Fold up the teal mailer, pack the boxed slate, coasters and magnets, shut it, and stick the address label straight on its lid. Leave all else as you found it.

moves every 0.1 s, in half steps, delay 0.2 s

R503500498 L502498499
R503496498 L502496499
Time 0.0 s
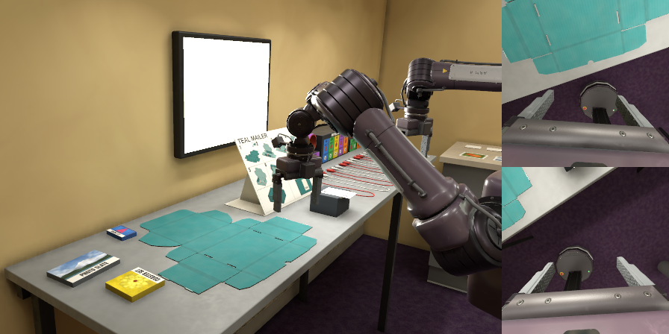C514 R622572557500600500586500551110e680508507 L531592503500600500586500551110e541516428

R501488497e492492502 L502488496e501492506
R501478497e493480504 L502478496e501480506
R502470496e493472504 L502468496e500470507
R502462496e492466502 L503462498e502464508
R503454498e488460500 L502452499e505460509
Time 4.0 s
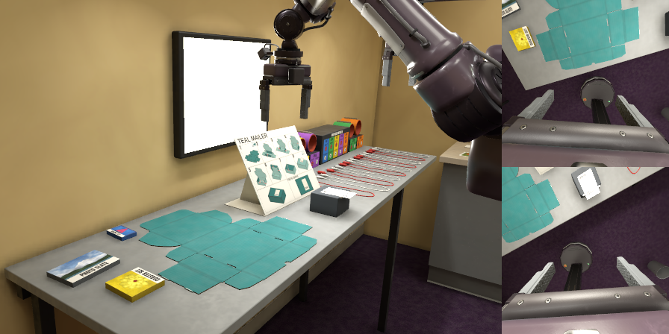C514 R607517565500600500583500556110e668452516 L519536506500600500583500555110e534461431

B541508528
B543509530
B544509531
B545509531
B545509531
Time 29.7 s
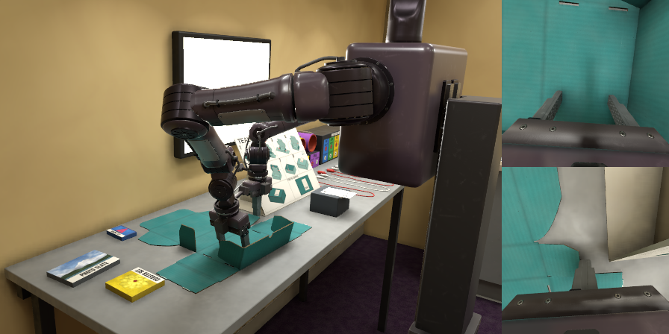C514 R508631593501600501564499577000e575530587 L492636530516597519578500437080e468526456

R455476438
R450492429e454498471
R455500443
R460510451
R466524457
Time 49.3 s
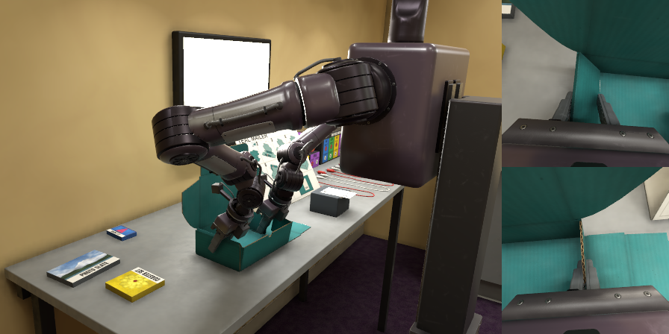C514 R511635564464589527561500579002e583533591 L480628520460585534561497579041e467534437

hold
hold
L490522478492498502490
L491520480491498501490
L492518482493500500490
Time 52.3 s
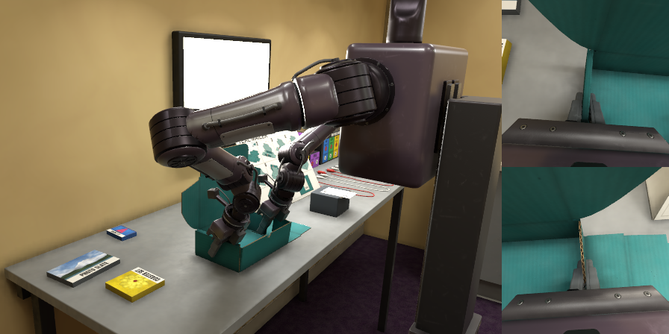C514 R511635564463589527560500580002e584532591 L477631516460586531562500579010e467535435

L503510498500500500495
hold
L504512500
hold
hold
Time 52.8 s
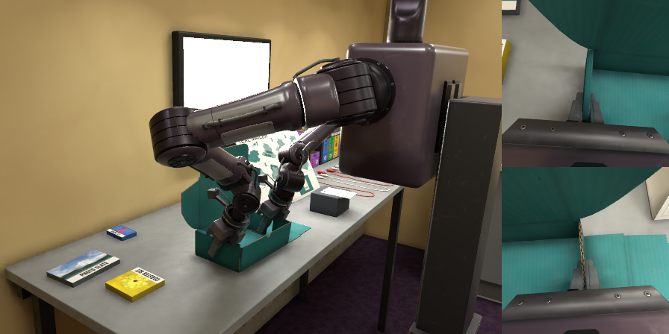C514 R511635564463589527560500580002e584533591 L477631516460586531562500579008e467535435

R504518500504504502508 L502520496500500500508
L503526494
L503534494e503506510
L503542494
L501536495497500499508
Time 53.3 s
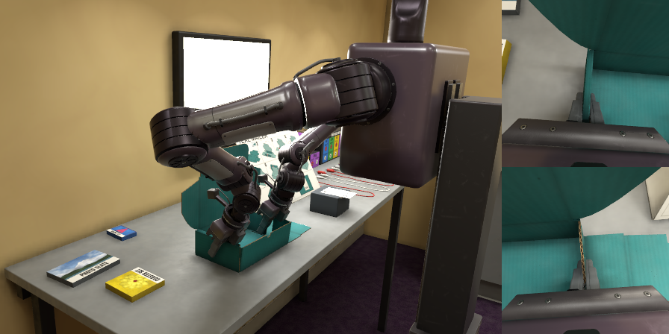C514 R511635564463589527560500580002e584533591 L477631516460586531562500579009e467535435

L501540495
hold
R504518500504502500519
R504512500497502490500
R500506493486504483500
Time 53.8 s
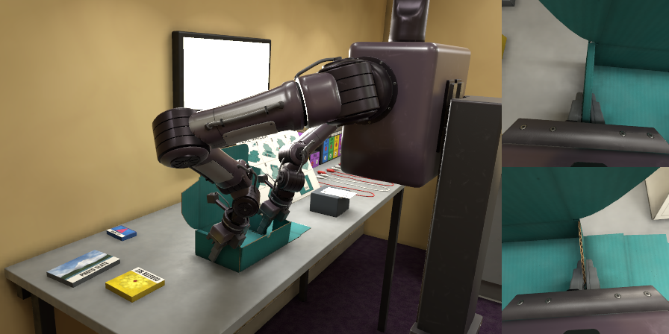C514 R511635564463589528560500580008e584533591 L478634515463588529562500579010e467535436

R495504491488504486500 L497530499
hold
hold
R497496490498496501500
R497458488494484501500e513470511
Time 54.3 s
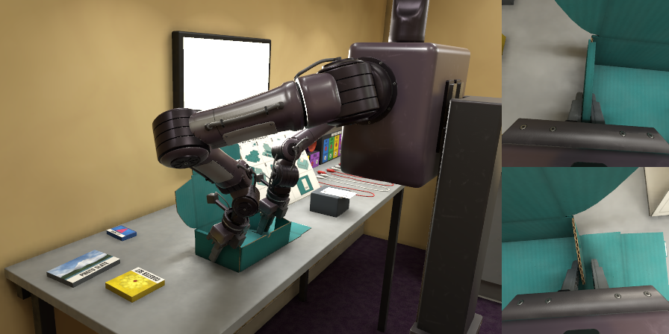C514 R512635565473593523562498579020e582533590 L478634515463588529562500579010e468536436

R501418490492474502500e535446524
R507402496492470502500e551440528
R517410506491472501497e559448522
R539442535490484494500e575462522
R561478562490494490496e585476516
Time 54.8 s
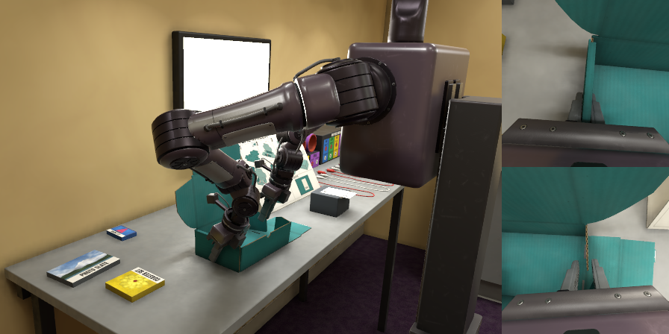C514 R514618563468594512545504589022e592521596 L478635515463588529562500579010e468536436

R568502574493502488500e577486509
R566518575495510487497e559494503
R558538573497516488500
R550552571501522486497
R543562567503526485500
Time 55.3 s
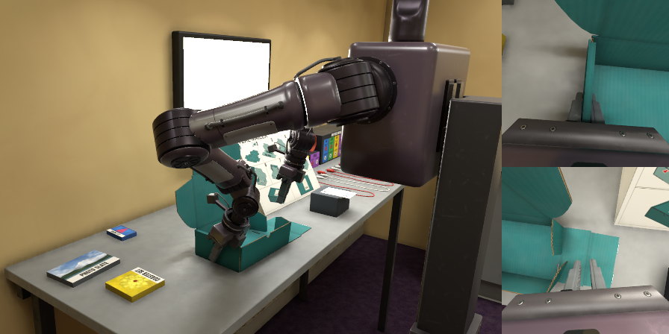C514 R529614578475597505544507590015e609517598 L478635515463588529562500579010e468535436

R538560561504524486497
R524538537502514492500
R507512512502506496497
hold
R498498497500500500500
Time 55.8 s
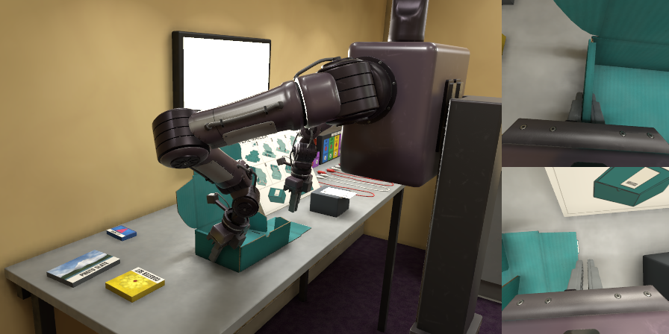C514 R540628595488599509561500579007e611521598 L478635515462588529562500579010e468536436

hold
R496502493
R486506460e477504500
R479512422e458506499
R474514407e451518496
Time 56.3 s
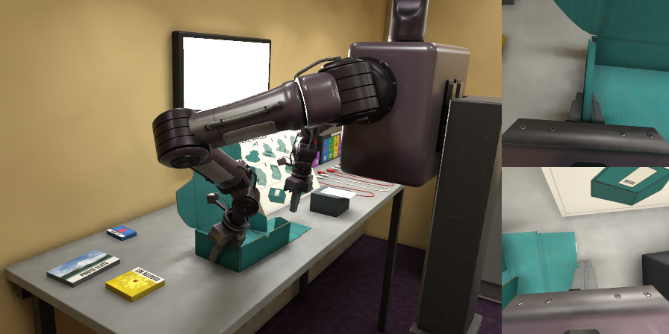C514 R540628595488599510561499579000e611522598 L478635515462588529562500579010e468536436

R474514407e448522493
R473514412
R470510420
R465508430500502500500
R459506441
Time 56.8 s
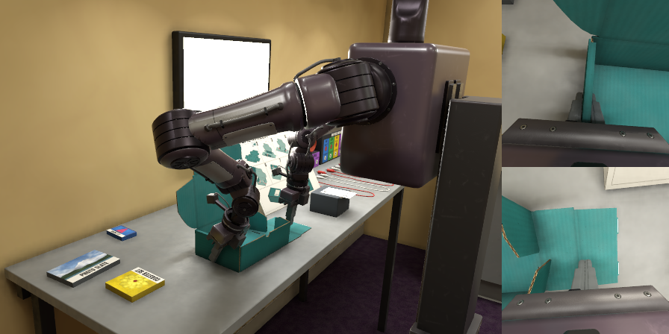C514 R533632569488599510561499579000e594527595 L478635515463588529562500579010e468536436

R456504444e439514478
R456502447e437508474
R457504446
R461504448
R475502468
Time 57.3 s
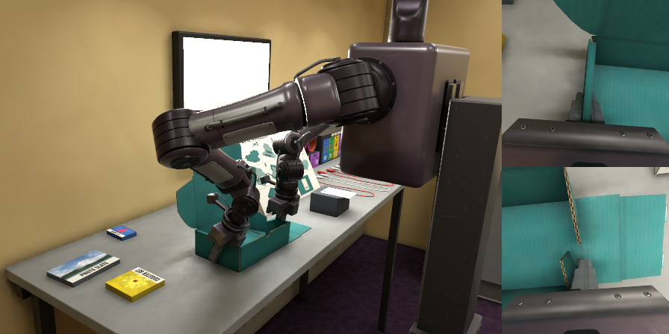C514 R523633554488599510562499578000e581531590 L478635515463588529562500579010e468536436

R495500496
R522498531
R545496562
R553494576e572472537
R550494580
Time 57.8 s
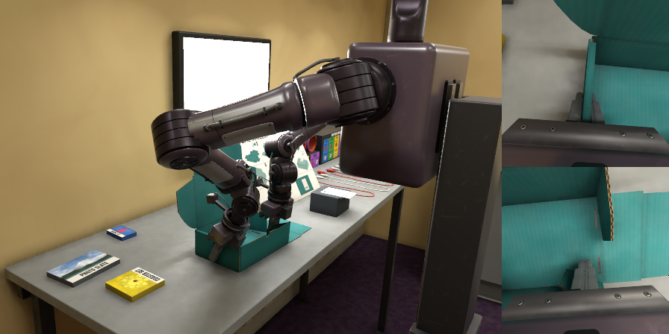C514 R520634550489599510562499578000e577532588 L478635515463588529562500579010e468536437

R542492582
R536490587
R534488591
R529488591e556478509
R529488591e550476506
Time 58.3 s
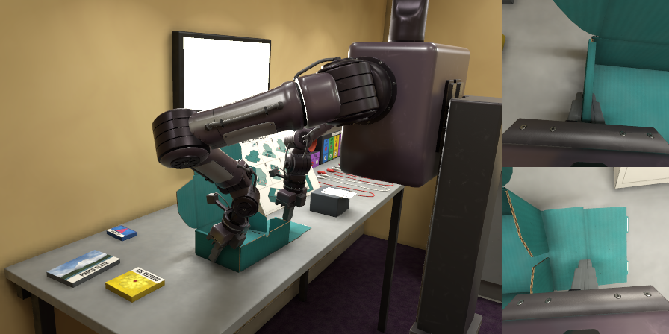C514 R533631573488599510562499578000e598526596 L478635515463588529562500579010e468536436

R526488586
R516494553
hold
hold
hold
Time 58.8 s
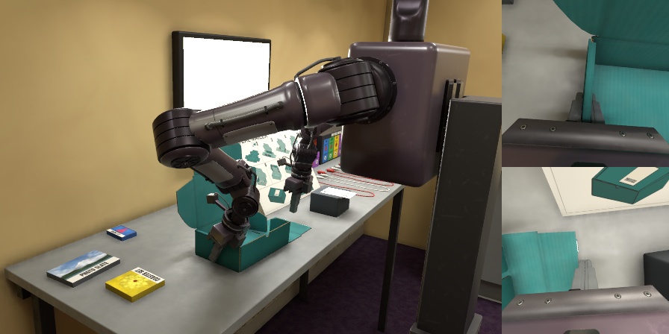C514 R540628595488599510562500578000e611521598 L478635515463588529562500579010e468536436

hold
hold
R496500498
R495500496
hold
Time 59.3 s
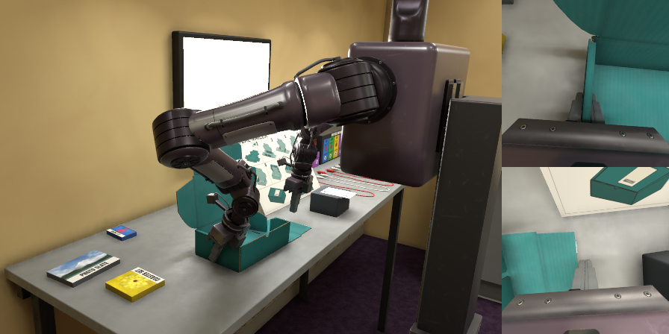C514 R540628595488599510562499578000e611521598 L478635515463588529562500579010e468536436

hold
hold
R498520501 L497524499504500507490
R498540501 L496520500502502511500
R497542499 L496516500500502512500
R496530498 L497512502500502512500
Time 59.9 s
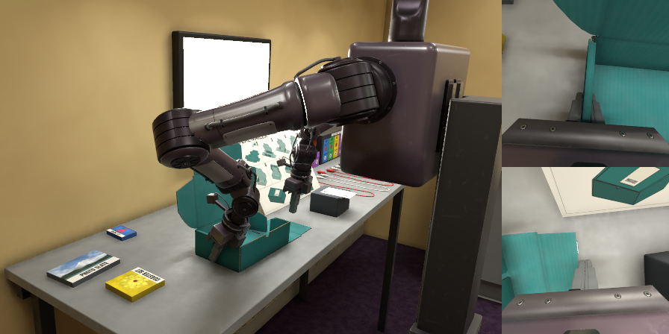C514 R540632595488599510562499578000e609523597 L478635515463588528562501579010e468536437

R493516488
R487506482 L496512500
R486506480
R490504483497498502500
R490494483492498507500
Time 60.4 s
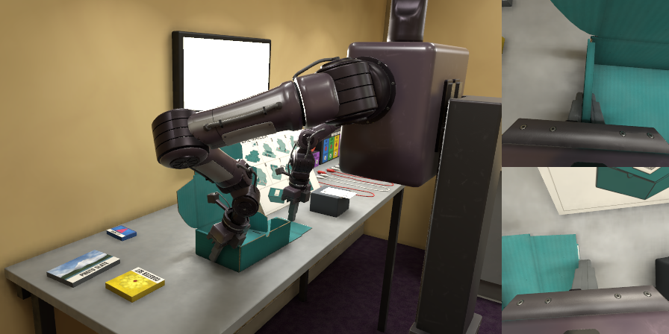C514 R539636594489599512563498578000e606525597 L478635515463588528563502578009e468536437

R487480482485496511500
R483462475478494517500e536482502
R476452466472494523500e542482501
R467454454468492525500e538490499
R459464445470492524500e524498498
